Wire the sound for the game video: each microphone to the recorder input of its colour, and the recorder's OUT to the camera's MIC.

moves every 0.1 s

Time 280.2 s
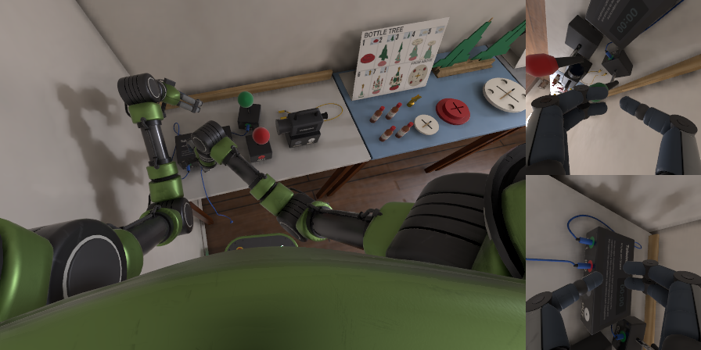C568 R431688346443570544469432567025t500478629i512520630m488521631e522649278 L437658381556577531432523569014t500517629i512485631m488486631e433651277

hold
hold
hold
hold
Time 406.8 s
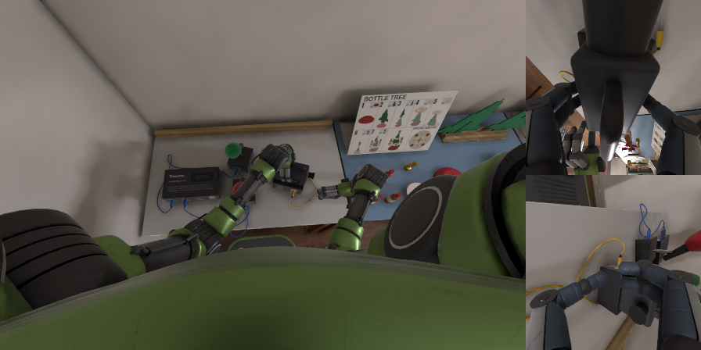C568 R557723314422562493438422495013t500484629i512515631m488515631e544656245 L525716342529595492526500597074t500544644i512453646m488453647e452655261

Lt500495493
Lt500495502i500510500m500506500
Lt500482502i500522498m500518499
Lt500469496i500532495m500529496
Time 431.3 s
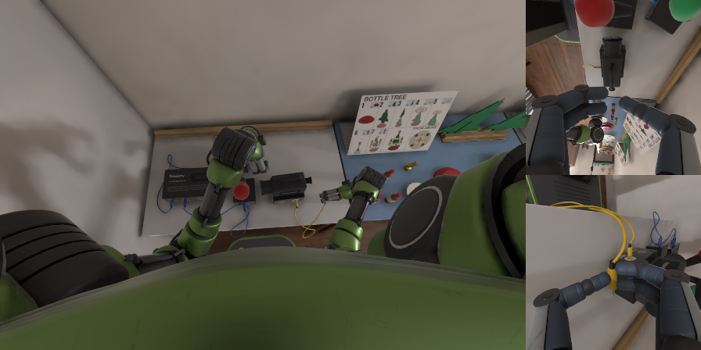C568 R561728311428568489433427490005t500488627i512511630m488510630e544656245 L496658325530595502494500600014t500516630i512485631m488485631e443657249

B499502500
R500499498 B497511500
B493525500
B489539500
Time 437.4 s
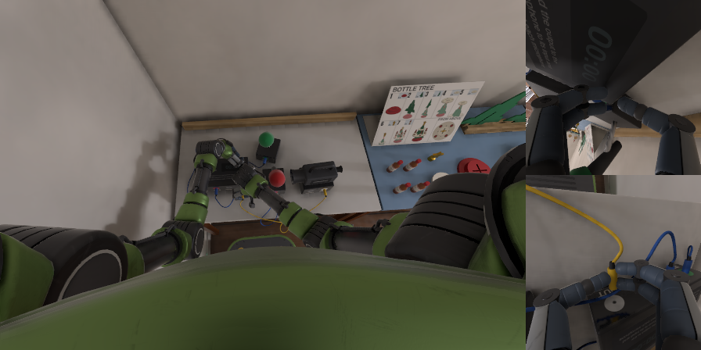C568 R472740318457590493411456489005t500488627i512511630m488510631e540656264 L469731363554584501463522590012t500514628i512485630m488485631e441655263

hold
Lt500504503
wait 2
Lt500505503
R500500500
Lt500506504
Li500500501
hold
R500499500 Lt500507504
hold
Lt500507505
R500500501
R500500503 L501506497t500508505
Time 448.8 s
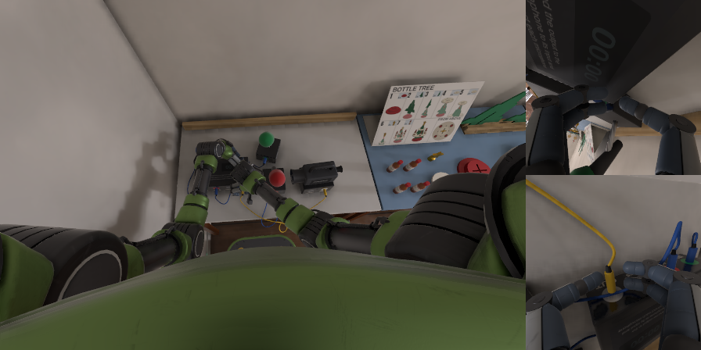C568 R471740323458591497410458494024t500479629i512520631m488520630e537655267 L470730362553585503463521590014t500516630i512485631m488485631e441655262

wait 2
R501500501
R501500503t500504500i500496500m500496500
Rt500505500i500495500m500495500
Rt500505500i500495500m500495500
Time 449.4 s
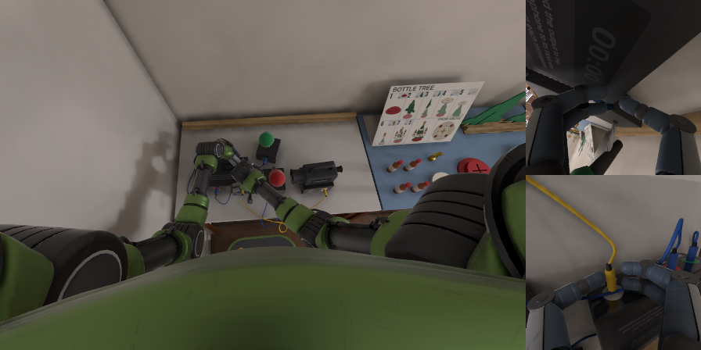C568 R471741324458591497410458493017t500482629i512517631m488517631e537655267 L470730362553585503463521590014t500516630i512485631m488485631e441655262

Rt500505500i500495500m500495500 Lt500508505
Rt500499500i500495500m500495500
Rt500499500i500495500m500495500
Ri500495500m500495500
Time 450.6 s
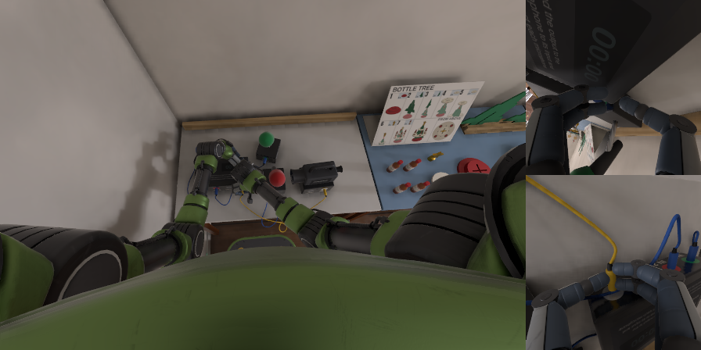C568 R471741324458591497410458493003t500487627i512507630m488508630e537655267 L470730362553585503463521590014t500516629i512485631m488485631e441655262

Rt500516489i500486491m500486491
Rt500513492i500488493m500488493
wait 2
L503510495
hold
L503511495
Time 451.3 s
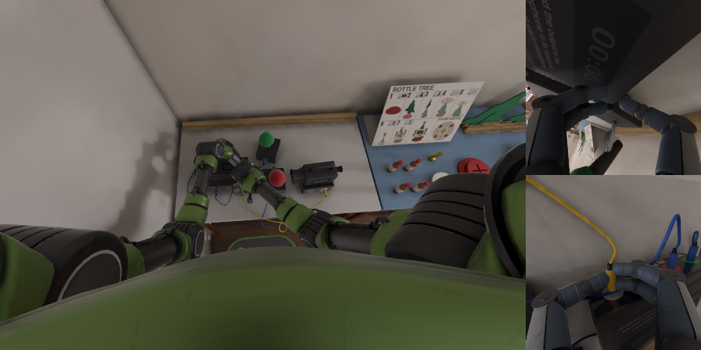C568 R471741324458591497410458493004t500487627i512507630m488508630e537655267 L470730362553585502463521590014t500516629i512485631m488485631e441655263

L503511495
Rt500509494i500494495m500493495
Rt500501499i500503499m500503499 Lt500509506
Rt500495502i500510500m500510500
R500500500t500494502i500510500m500510500 Lt500510506
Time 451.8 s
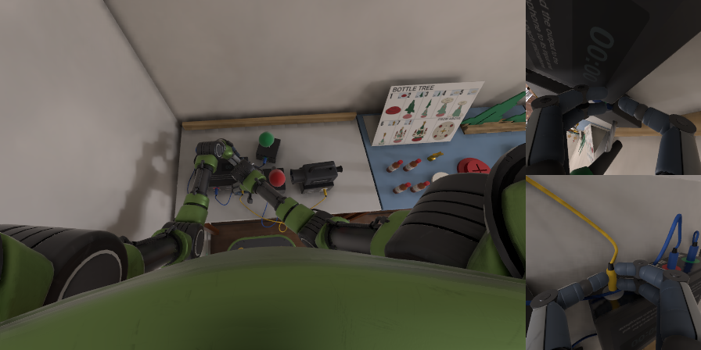C568 R471741324458591497410458493009t500485628i512511630m488512630e537655268 L470731363553585502463521590013t500515629i512485630m488485631e441655263

Rt500493503i500509501m500509501
Rt500497501i500504501m500504501 Lt500510507
Rm500501500
Lt500511507
R501500499i500499500
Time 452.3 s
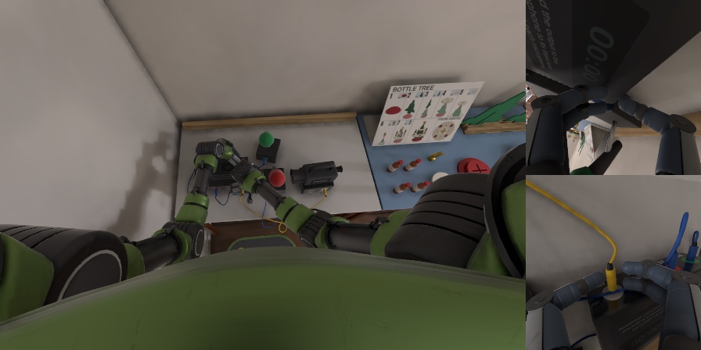C568 R471741324458591497410458493022t500480630i512519631m488519630e537655268 L470731363553585502463521590013t500515629i512485630m488485631e441655263

R501501497t500505500i500496500m500496500
Ri500495500
Rt500505500i500495500m500495501 Lt500512508
Rt500505500i500495500m500495500
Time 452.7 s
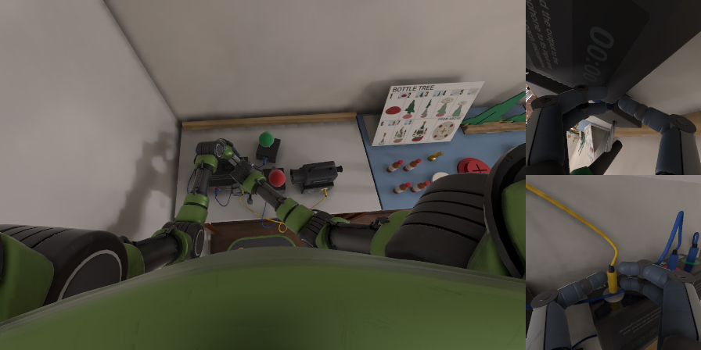C568 R471741323458591497410458493012t500485630i512514631m488515631e537655267 L470731363553585503463521590013t500515629i512485630m488485631e441655263

R500500500t500500499i500495500m500495500
Rt500499500i500495500m500495500
Ri500495500m500495500 Lt500513508
Ri500495500m500500499
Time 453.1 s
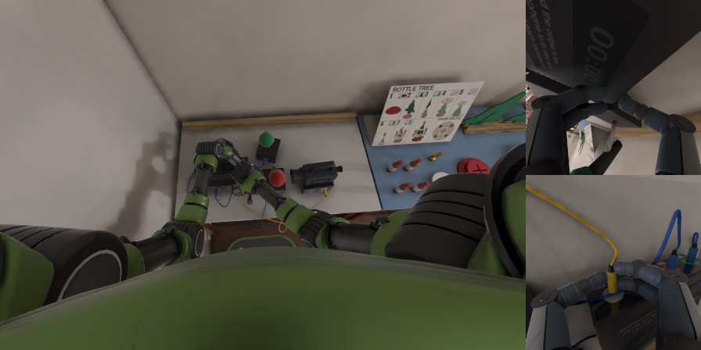C568 R471741323458591497410458493008t500484630i512509631m488510631e537655267 L470731363553585503463521590013t500515629i512485630m488485631e441655263

Ri500494500
Rt500505497i500497498m500496498
Rt500514491i500491493m500489495 Lt500514508
Rt500518488i500489491m500487493
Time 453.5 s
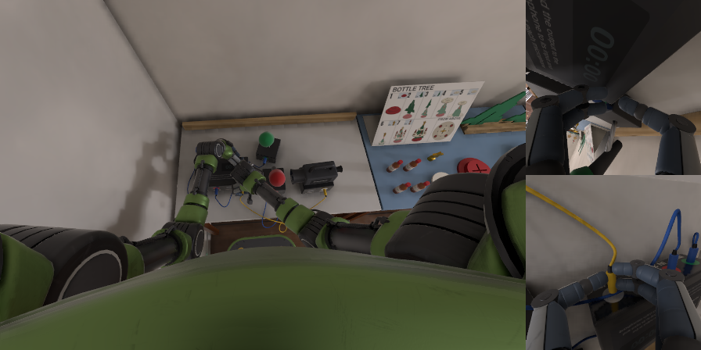C568 R471741323458591497410458493005t500485629i512507631m488509630e537655267 L470731363553585503463521590013t500515629i512485630m488485631e441655263

Rm500488493
Ri500488492m500488493
hold
hold
Lt500515508
hold
R500500501
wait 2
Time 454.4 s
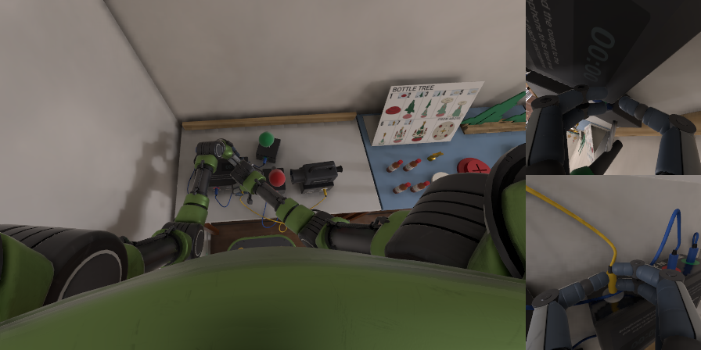C568 R471741324458591497410458493004t500487628i512507630m488509630e537655267 L470730363553585503463521590014t500516629i512485630m488485631e441655263

R500500502
R500500504 L503511494t500515508
R500500506t500516489m500487493 L503511493
R500500508t500518487i500486490m500485491 L503512492
R499500510t500519485i500484489m500484490
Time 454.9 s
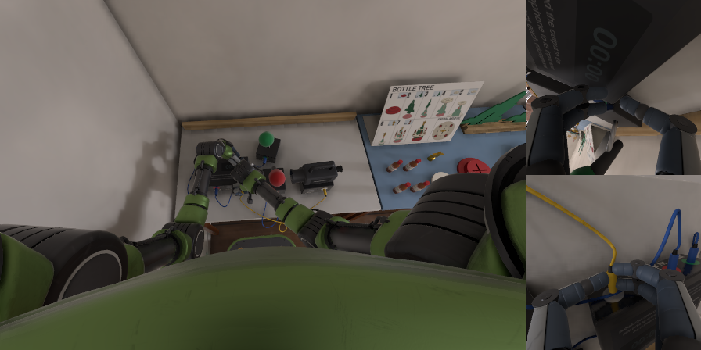C568 R471741324458591496410458493003t500487627i512507630m488509630e537655268 L470730363553585503463520591015t500517630i512485630m488485631e441655263

R499500512t500519486m500483490 L503512493
R499499513 L503513493
R499499514 L503513493t500512507
R498499514 Lt500510506
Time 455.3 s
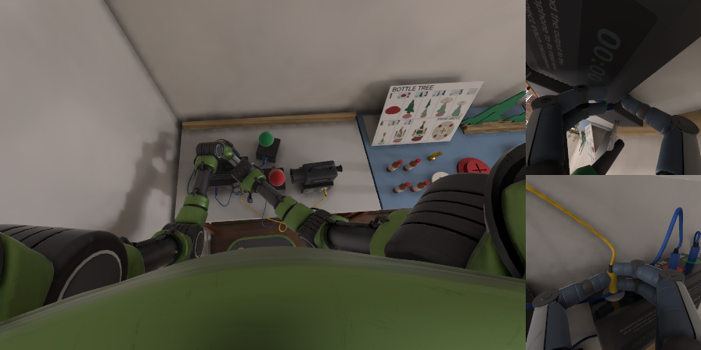C568 R471741326458591496409458493003t500488626i512507630m488509630e536655270 L470730363553585503463520591018t500520631i512485630m488485631e441656263

R498499513 Lt500509506
Lt500508506
Lt500507505
Lt500506505
Lt500505505
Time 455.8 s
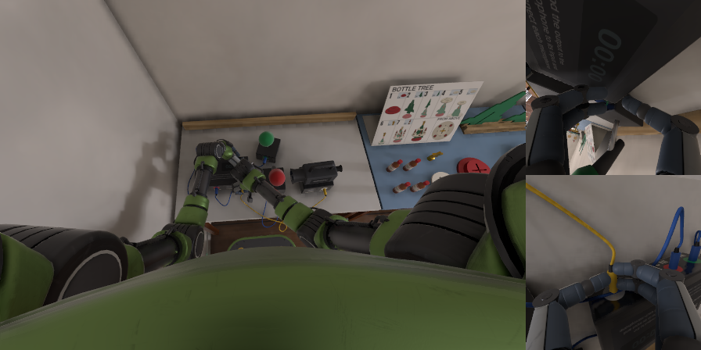C568 R471741326458591496409458493003t500488626i512507631m488509630e536655270 L470730363553585504463520591018t500520631i512485630m488485631e441656263

R498499513500500500500 L503513494
R499500514 L503512493t500504504
R499500515 Lt500504504
L503512493t500503503
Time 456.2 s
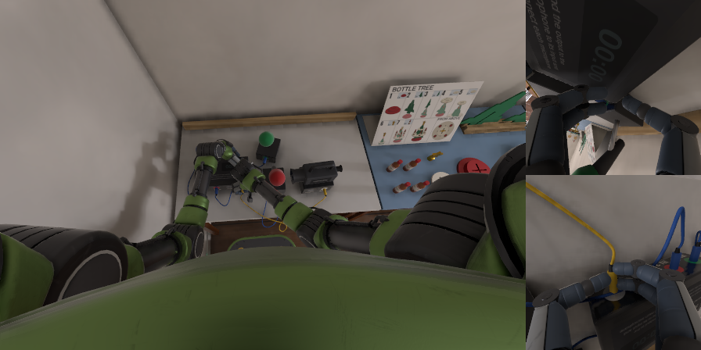C568 R471741326459591496409459493002t500489626i512507631m488510630e536655270 L470730363553585504463520591018t500520632i512485630m488485631e441656263

Lt500502503
L503512494t500500502
Lt500499502
Lt500498502
R499499514 Lt500497501
R499499511 Lt500497501
R499500508500500500500 L503512495t500496500
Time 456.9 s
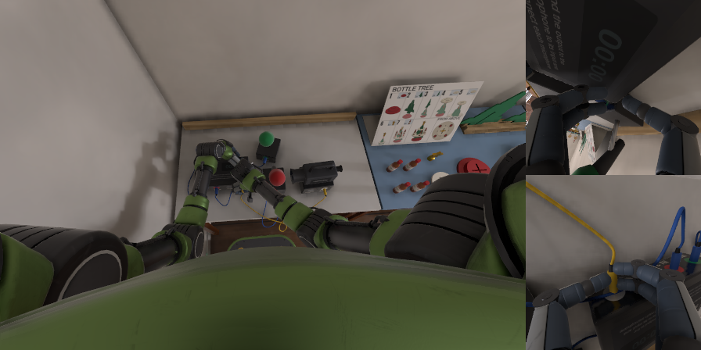C568 R471741326459591496409459493002t500489626i512507631m488510630e536655270 L470730363553584503463520591018t500520632i512485630m488485631e441656263

R500500505 L503511496t500496500
R500500502 Lt500495500
L503510495
Rt500517488
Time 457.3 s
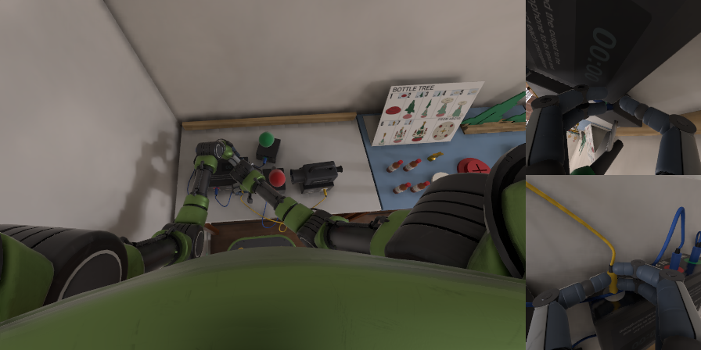C568 R471741324459591496409459493002t500489626i512507631m488509630e536655268 L470730362553585503463520591014t500516630i512485630m488485631e441655262

Rt500512493i500490492m500488493 Lt500498501
Rt500501500i500502497m500500498
Rt500493503i500510499m500508500
Rt500491504i500511500m500509500
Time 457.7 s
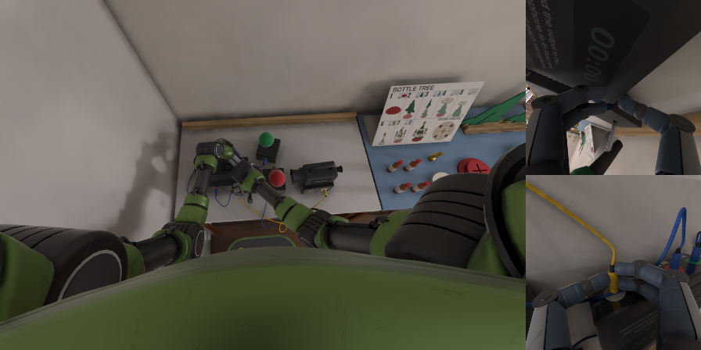C568 R471741324459591496409459493007t500487627i512511630m488512630e536655268 L470730362553585502463521591013t500515629i512485630m488485631e441655262

Rt500491504i500510501m500508501 Lt500500501
Rt500495502i500504501m500508502
Rt500499500m500508502 Lt500501502
R499499499t500501499i500499500
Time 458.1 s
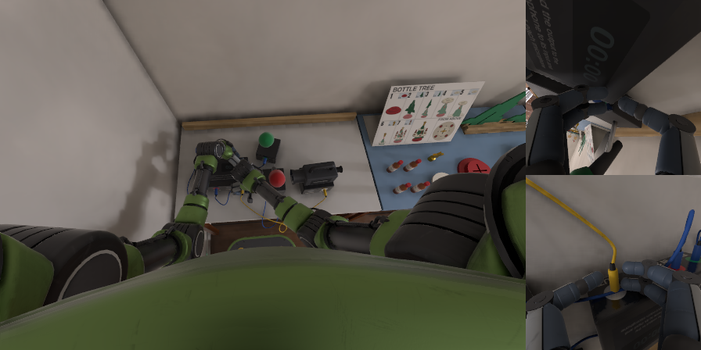C568 R471742324459591496409459493022t500479630i512519631m488517629e536655268 L470731362553585502463521591013t500515629i512485630m488485631e441655262

R499499498m500506502
R500500497t500505500i500496500m500499502 Lt500501503
Ri500495500m500496501
Rt500505500i500495500m500495500
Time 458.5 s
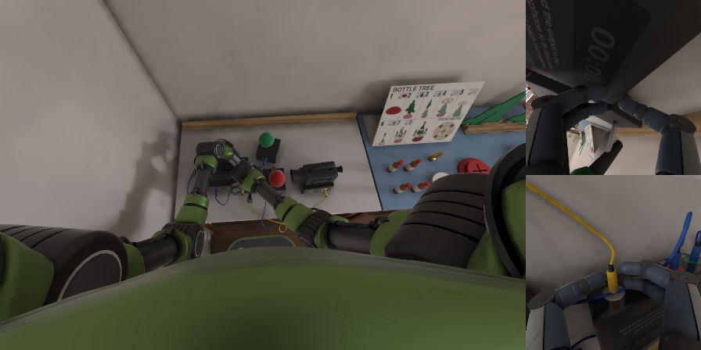C568 R471741324459591496409459493017t500483630i512516631m488519631e536655267 L470731362553584502463521591013t500515629i512485630m488485631e441655262

Rt500505500i500495500m500494499
Rt500505500i500495500m500494500
Rt500499500i500495500m500495500 Lt500502503
Ri500499500m500495500
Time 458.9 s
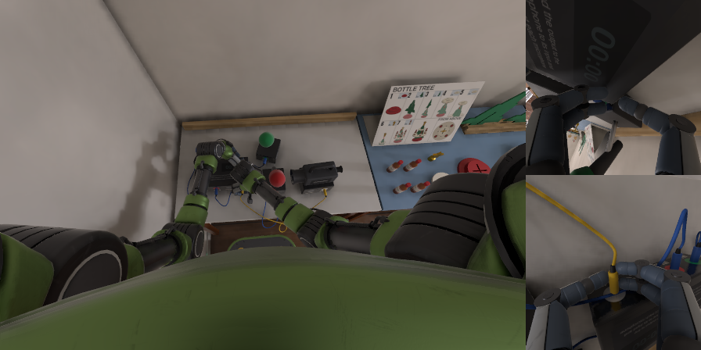C568 R471742324459591496409459493008t500486630i512511631m488513631e536655267 L470730362553584502463521591013t500515629i512485630m488485631e441655262

Rt500505497i500497498m500497498
Rt500515491i500491494m500491494
Rt500521484i500485490m500486490 Lt500502503
Rt500521483i500484489m500484489
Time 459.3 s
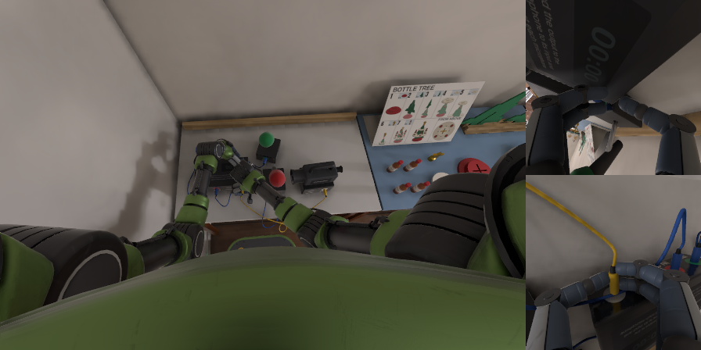C568 R471742324459591496409459493005t500488628i512510630m488511630e536655267 L470730362554584502463521591013t500515629i512485630m488485631e441655262

Rm500484490
Rt500519486i500484491 Lt500503503
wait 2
Lt500503504
hold
R500497499
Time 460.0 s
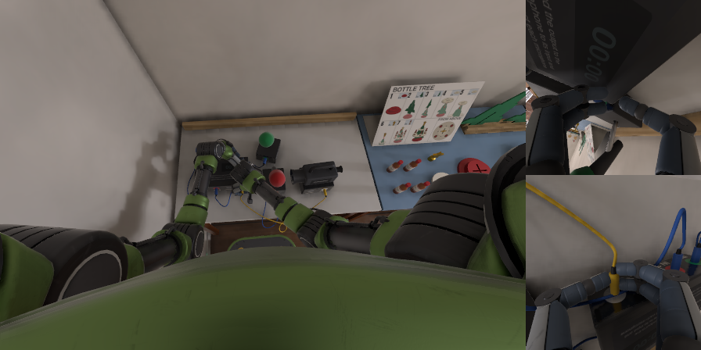C568 R471742324459591496409459493004t500490627i512510629m488511630e536655268 L470730362553584502463521591014t500516629i512485630m488485631e441655262

R500496499
hold
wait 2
R500498502 L503510492
R500498505 L503511491t500504504
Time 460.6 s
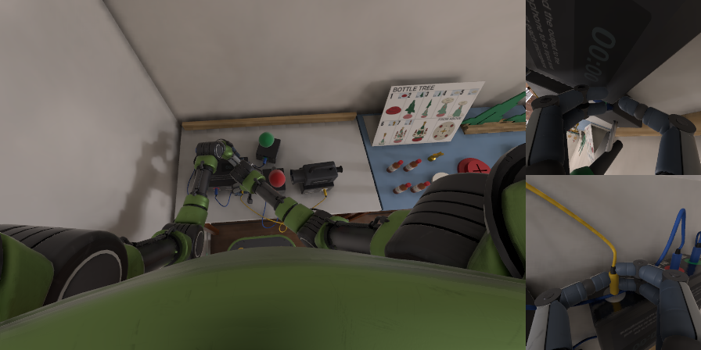C568 R471742323459591496409459493004t500489627i512510629m488511630e536655267 L470730362553585502463521591013t500515629i512485630m488485631e441655261

R500498507500500500500
R499498509 L503511490
R499498511
R499498513 L503512491
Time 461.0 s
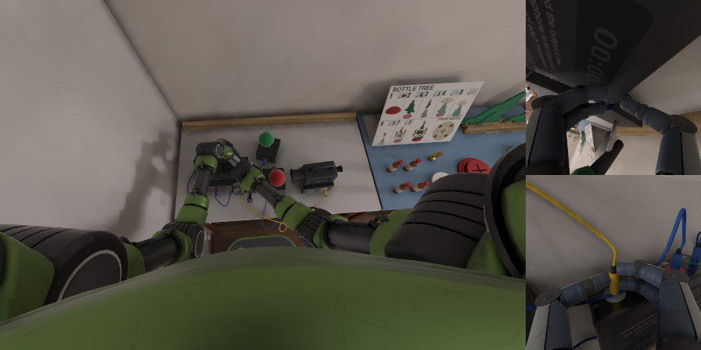C568 R471742325459591495409459493004t500490627i512510630m488511630e535655270 L470730363553584503463520591015t500517630i512485630m488485631e441655263

L503512491
hold
Lt500501503
hold
Lt500500503
hold
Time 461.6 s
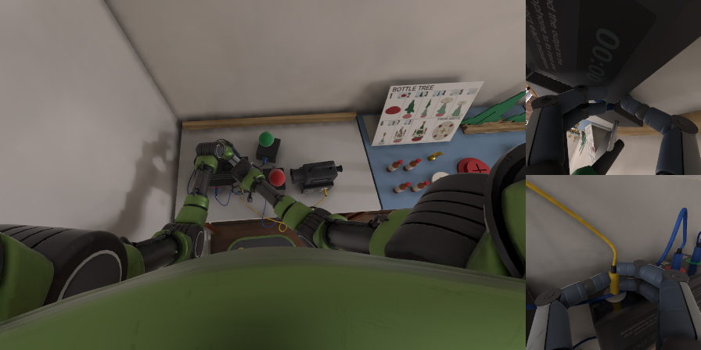C568 R471742326459591495409459493004t500490627i512510630m488511630e535655270 L470730363553584503463520591016t500518630i512485630m488485631e441655263

R499497513
R499498514500500500500 L503512491t500499502
R499498515
hold
Lt500498502
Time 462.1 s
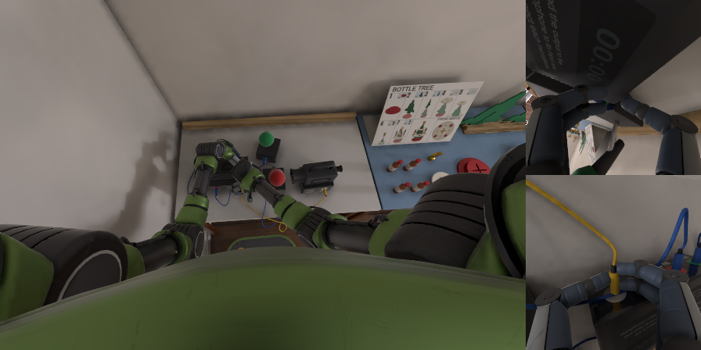C568 R471742326460591495409459492004t500490627i512510630m488511630e535655271 L470730363553584503463520591016t500518631i512485630m488485631e441656263

Lt500497501
hold
L503512492t500496501
hold
R499497511 L503512493t500496500
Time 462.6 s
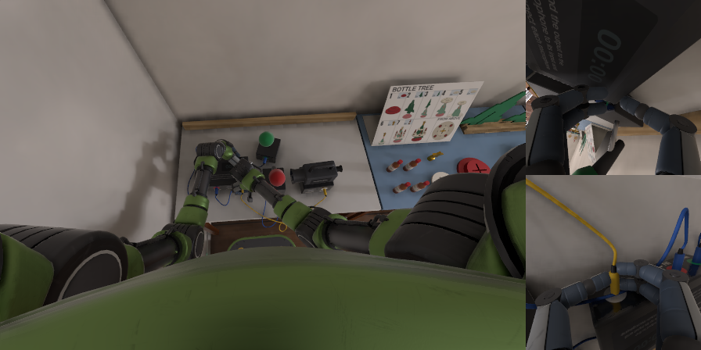C568 R471742326460591495409460492004t500490627i512510630m488511630e535655271 L470730362553584503463520591014t500516630i512485630m488485631e441656263

R499497507 L503511495
R499498504 L503511496
R500498501 L503510496
R500498499 L503509496
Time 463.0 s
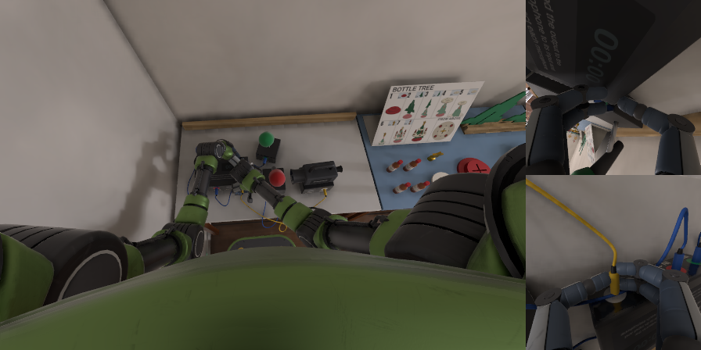C568 R471742325459591496409459492004t500490627i512510630m488511630e536655269 L470731362553585502463521591012t500514628i512484630m488485631e441655262

R500498497 Lt500501502
R500499495 L503508496t500502503
R501499493 L503508496i500502501
R501499492 L503508496t500504504i500503501
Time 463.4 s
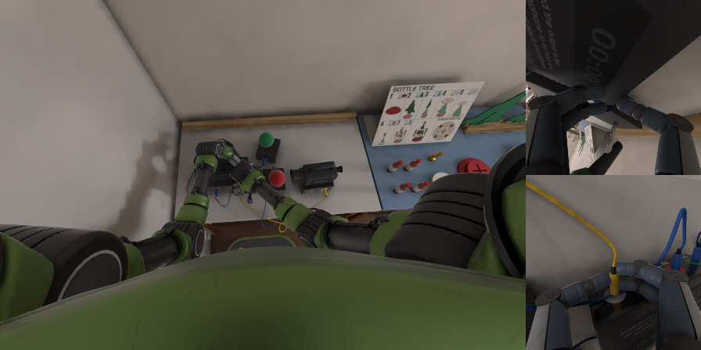C568 R471742324459591496409459493003t500490627i512510630m488511630e536655268 L470731362553585502463522590012t500512628i512483630m488485631e441655262

R501500490
L503508496t500506504i500504501
Lt500507505i500505501
hold
Lt500508505i500506501
Lt500509505
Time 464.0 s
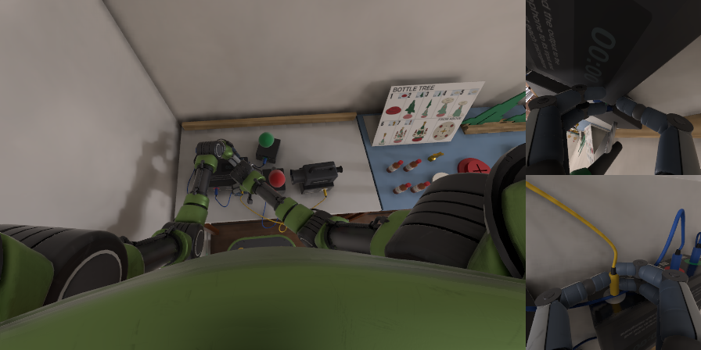C568 R471742323459591496409459493003t500490627i512510630m488511630e536655267 L470731361553585501463522590012t500512628i512483630m488485631e441655262

Lt500510506
R501500493 Lt500510506i500506501
R501500496 L503507496t500510506
R500499498 L502507497t500511506i500506501
R500499500 L502506497t500511506
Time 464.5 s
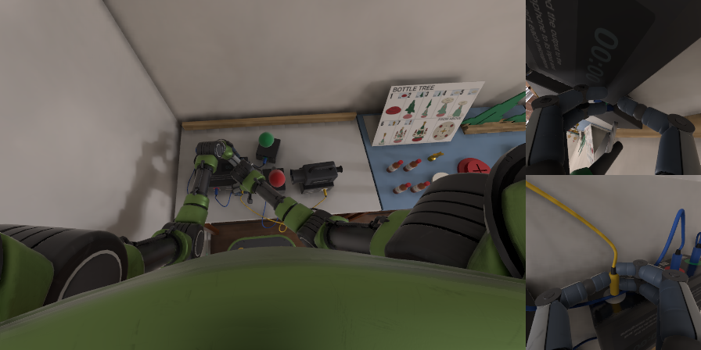C568 R471742324459591495409459493003t500490627i512510630m488511630e536655268 L470731361553585501463522590012t500514628i512485631m488485631e441655262

R500499501t500517487i500486491m500486491 Lt500511506
Rt500507495i500495496m500495496 Lt500511506
Rt500494501i500506500m500505500 L501507498
R500499501t500490502i500510500m500509500 Li500503500
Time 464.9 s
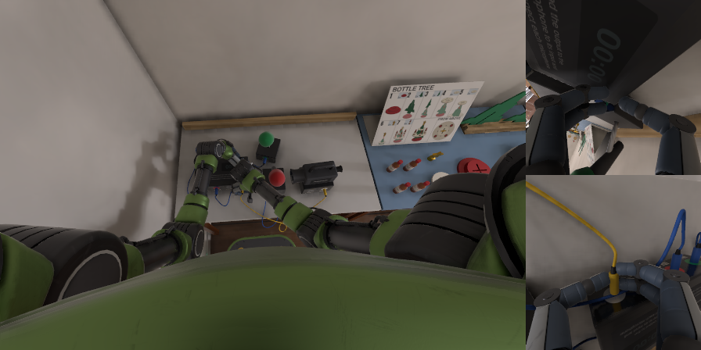C568 R471742325459591495409459493007t500488628i512511630m488512630e535655269 L470730362553585501463522590013t500516629i512487631m488485631e441655263

Rt500489502i500511501m500509500
Ri500507501 Lt500511506i500502500
Rt500498501i500502501m500502501
Li500501499
R500500500t500501500
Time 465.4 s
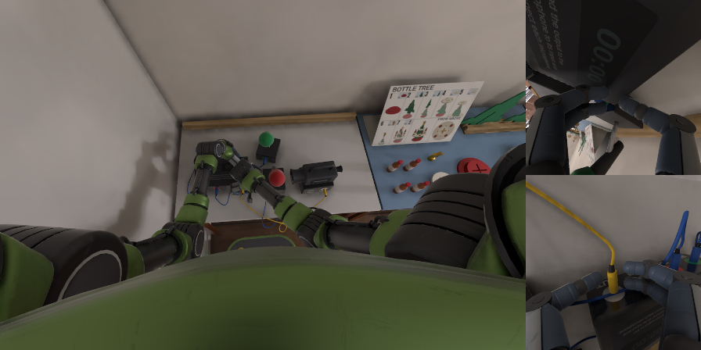C568 R471741325459591495409459493025t500478630i512521631m488520630e535655269 L470730362553584501463522590013t500516629i512486631m488485631e441655263

hold
Lt500512506i500500499
hold
R502498500 Li500499500
R504494499 Lt500513507
R506487498 Li500498501
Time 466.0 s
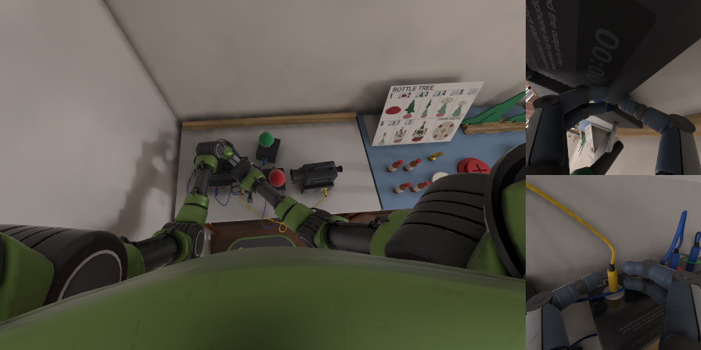C568 R472740324459591495409459493024t500479630i512520631m488520631e536655268 L470731362554584502463522590012t500515629i512486630m488485631e441655263

R508479497 Lt500514507
R506473495500502502500 Li500499500
R501469492500505505500
R494469489500508508500t500498500i500502500m500502500 Lt500515507
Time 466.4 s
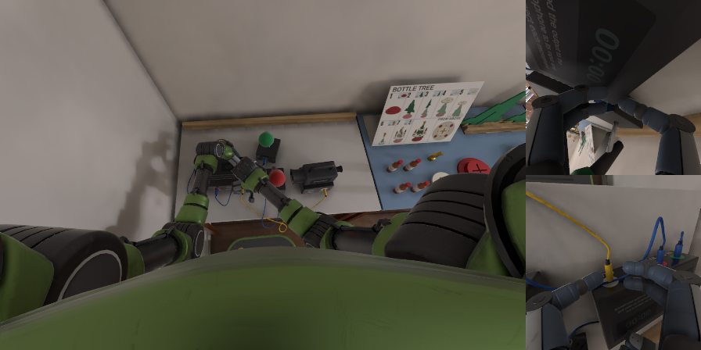C568 R473732323457590497410456495024t500479630i512520631m488520631e540656265 L470731362554584502463522590013t500515629i512485631m488485631e441655263

R487473486500510509500
R481480485501510510500t500496500i500504500m500504500
R477489484501510510500 Lt500515507
R477496484500509509500t500496500i500505500m500505500 Lt500516507
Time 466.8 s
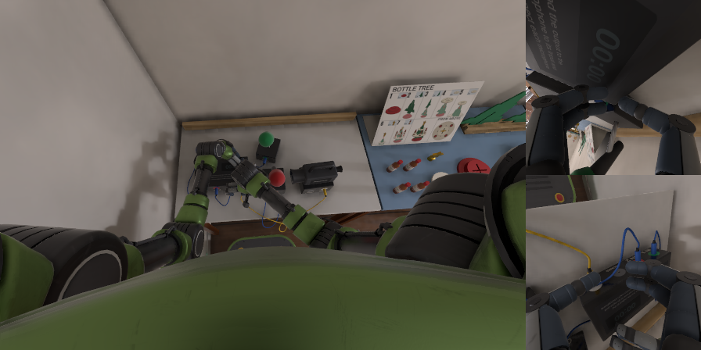C568 R466725318447585504415447505032t500475630i512524631m488524631e544657260 L470731362554584502463522590013t500515629i512485630m488485631e441655263

R479499486500507508500t500497500
R485500490500505506500
hold
R497501498 Lt500516507
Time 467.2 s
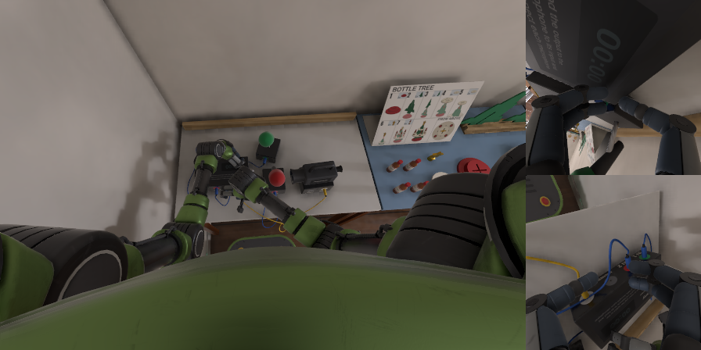C568 R462725315442581507419442509038t500472630i512527631m488527631e545657259 L470730362554584502463522590014t500516629i512485630m488485631e441655263

hold
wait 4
R499501501 Lt500517508
R499502502
hold
